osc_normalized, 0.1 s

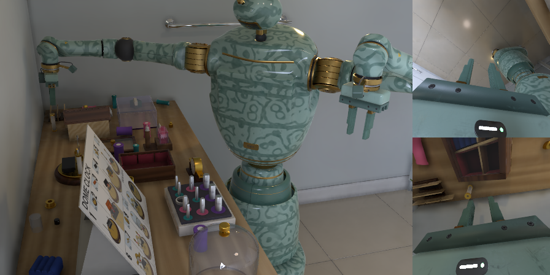R 317 -788 894, 5 -4 -100, 70 71 1, 32. L 428 381 1035, 1 0 -100, -35 -94 0, 34. Base. Camera 1548 462 1493, -82 -38 -42, -43 90 1

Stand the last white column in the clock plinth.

[-0.023, -0.037, -0.055, -0.015, -0.016, -0.014, 0.42, 0.000, 0.000, 0.000, 0.000, 0.000, 0.000, 0.39, 0.000, 0.000, 0.000]
